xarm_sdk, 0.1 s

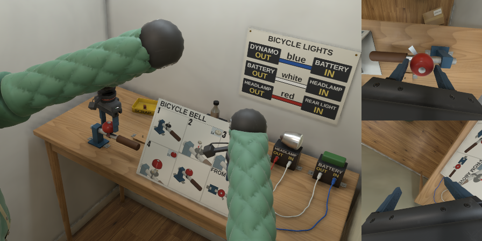R 792 9 252, 0 0 -100, 0 100 0, 110. L 465 576 115, 0 0 -100, -61 79 0, 65. Base. Camera 492 -628 917, 18 82 -55, 98 -19 4
right.set_servo_cartesian([792.3, 9.2, 252.2, 179.9, 0.2, 179.9])
right.set_gripper_position(850)
left.set_servo_cartesian([465.3, 576.0, 115.4, 180.0, -0.1, -142.3])
left.set_gripper_position(504)
base.move(0.0, 0.0, 0.0)

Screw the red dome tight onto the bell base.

right.set_servo_cartesian([792.4, 9.0, 251.9, 180.0, 0.2, 179.9])
left.set_servo_cartesian([464.8, 576.0, 114.6, 179.9, -0.1, -114.8])
base.move(0.1, 0.0, 0.0)
